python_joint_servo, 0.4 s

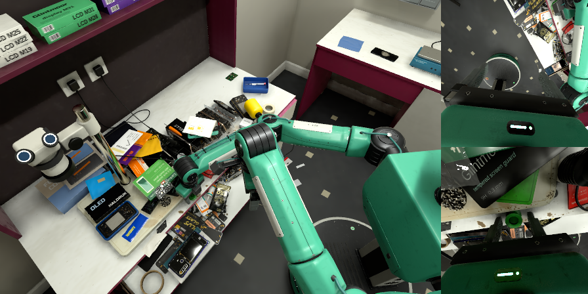R joints 81 28 -76 59 78 -94 75, 763 -252 104, 0 0 -100, -70 -71 0, 54. L joints 111 -2 -74 65 -76 112 -108, 569 -101 424, 0 0 -100, 0 -100 0, 110. Torso joints 454. Camera 663 243 1089, -3 -60 -80, -100 9 -3
right.servo_j([1.416, 0.484, -1.322, 1.037, 1.358, -1.649, 1.307])
right.gripper.move(0.054)
left.servo_j([1.940, -0.030, -1.290, 1.128, -1.334, 1.959, -1.883])
left.gripper.move(0.110)
torso.move(0.454)

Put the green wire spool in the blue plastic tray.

right.servo_j([1.417, 0.482, -1.321, 1.031, 1.360, -1.650, 1.303])
right.gripper.move(0.000)
